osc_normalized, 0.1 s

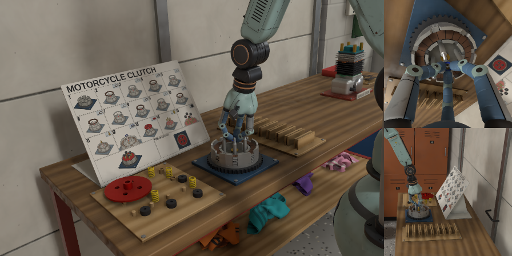R 428 3 932, 23 0 -97, 97 -1 23, 9, tips 0 -12 145, 12 6 145, -11 6 145. Base. Camera -214 694 1334, 72 -59 -37, -65 -75 -6

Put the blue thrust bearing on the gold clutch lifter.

[0.001, 0.000, -0.014, 0.000, 0.000, 0.000, 1.00, 0.000, 0.000, 0.000, 0.000, 0.000, 0.000, 0.000, 0.000, 0.000, 0.000, 0.000, 0.000]
